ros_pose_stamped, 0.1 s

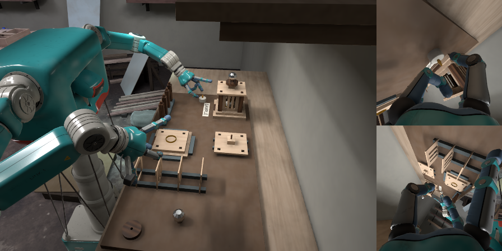R 406 -336 228, 46 54 -70, -76 65 0, 28, tips 0 -21 123, 94 0 110, 0 20 123, -94 0 110. L 532 282 64, 67 -25 -70, 34 94 0, 56, tips 0 35 123, -17 0 79, 0 -35 123, -93 0 111. Camera 519 -827 671, -3 81 -59, 100 3 -1
right_pose: {position: {x: 0.4064, y: -0.3358, z: 0.2275}, orientation: {x: -0.384, y: 0.839, z: 0.160, w: 0.349}}
right_gripper: {position: 0.0277}
right_thumb: {thumb_x: 0.0000, thumb_y: -0.0207, thumb_z: 0.1231}
right_index: {index_x: 0.0944, index_y: 0.0000, index_z: 0.1102}
right_middle: {middle_x: 0.0000, middle_y: 0.0204, middle_z: 0.1232}
right_ring: {ring_x: -0.0944, ring_y: 0.0000, ring_z: 0.1102}
left_pose: {position: {x: 0.5315, y: 0.2824, z: 0.0640}, orientation: {x: 0.159, y: 0.907, z: -0.068, w: 0.383}}
left_gripper: {position: 0.0565}
left_thumb: {thumb_x: 0.0000, thumb_y: 0.0353, thumb_z: 0.1235}
left_index: {index_x: -0.0172, index_y: 0.0000, index_z: 0.0790}
left_middle: {middle_x: 0.0000, middle_y: -0.0346, middle_z: 0.1231}
left_ring: {ring_x: -0.0929, ring_y: 0.0000, ring_z: 0.1115}

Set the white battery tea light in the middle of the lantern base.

right_pose: {position: {x: 0.4067, y: -0.3358, z: 0.2274}, orientation: {x: -0.384, y: 0.839, z: 0.160, w: 0.349}}
right_gripper: {position: 0.0280}
right_thumb: {thumb_x: 0.0000, thumb_y: -0.0217, thumb_z: 0.1231}
right_index: {index_x: 0.0963, index_y: 0.0000, index_z: 0.1083}
right_middle: {middle_x: 0.0000, middle_y: 0.0207, middle_z: 0.1233}
right_ring: {ring_x: -0.0963, ring_y: 0.0000, ring_z: 0.1083}
left_pose: {position: {x: 0.5407, y: 0.2791, z: 0.0483}, orientation: {x: 0.160, y: 0.909, z: -0.068, w: 0.379}}
left_gripper: {position: 0.0568}
left_thumb: {thumb_x: 0.0000, thumb_y: 0.0355, thumb_z: 0.1237}
left_index: {index_x: -0.0172, index_y: 0.0000, index_z: 0.0788}
left_middle: {middle_x: 0.0000, middle_y: -0.0347, middle_z: 0.1234}
left_ring: {ring_x: -0.0958, ring_y: 0.0000, ring_z: 0.1084}
